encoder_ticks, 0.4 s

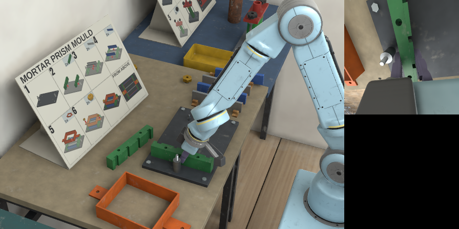R joints 10 23 28 131 -71 20 71, 485 84 843, 36 0 -93, 0 -100 1, 24. Torso joints 413. Camera 102 1130 1893, 29 -72 -63, -92 -39 2
2160,2311,2367,3541,1236,2278,2859,24,413

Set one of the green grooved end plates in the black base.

2158,2310,2367,3541,1236,2278,2861,36,413
